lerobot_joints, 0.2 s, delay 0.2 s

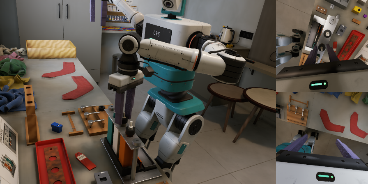R joints 149 57 -108 106 130 -112 52, 330 -282 1194, 0 0 -100, 0 -100 0, 128. L joints 92 55 -85 97 -88 97 -25, 478 298 958, 0 0 -100, 92 38 0, 41. Torso joints 346. Base. Camera 844 889 1362, -53 -75 -40, -84 53 10
{"right_j1.pos": 149.2, "right_j2.pos": 56.5, "right_j3.pos": -107.8, "right_j4.pos": 105.9, "right_j5.pos": 130.3, "right_j6.pos": -112.1, "right_j7.pos": 52.3, "right_grip.pos": 100, "left_j1.pos": 92.3, "left_j2.pos": 55.3, "left_j3.pos": -84.8, "left_j4.pos": 97.2, "left_j5.pos": -87.7, "left_j6.pos": 96.5, "left_j7.pos": -25.3, "left_grip.pos": 32, "t1.pos": 346.4, "forward.pos": 0.0, "left.pos": 0.0, "turn_left.pos": 0.0}

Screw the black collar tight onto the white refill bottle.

{"right_j1.pos": 149.2, "right_j2.pos": 56.4, "right_j3.pos": -107.7, "right_j4.pos": 105.8, "right_j5.pos": 130.4, "right_j6.pos": -112.2, "right_j7.pos": 52.3, "right_grip.pos": 100, "left_j1.pos": 93.3, "left_j2.pos": 55.2, "left_j3.pos": -86.1, "left_j4.pos": 97.3, "left_j5.pos": -87.5, "left_j6.pos": 96.1, "left_j7.pos": 29.0, "left_grip.pos": 32, "t1.pos": 345.7, "forward.pos": 0.1, "left.pos": 0.0, "turn_left.pos": 0.0}
